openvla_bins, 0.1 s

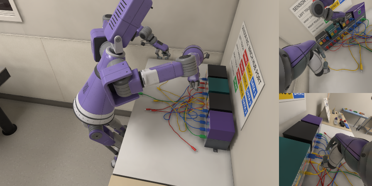R 359 -30 1294, 32 76 57, -36 65 -67, 12, tips 16 28 107, 18 66 108, 6 45 70, -10 42 63. L 170 -236 1474, 20 76 62, -92 -8 39, 7, tips 17 -31 106, 18 -63 108, 6 -43 74, -10 -40 66. Base. Camera 1041, -3 -72 -69

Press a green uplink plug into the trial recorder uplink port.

126 128 128 128 128 128 30 128 128 128 128 128 128 128 127 129 128 127 129 128 128 128 128 128 128 19 128 128 128 128 128 128 128 128 128 128 128 128 128 128 128
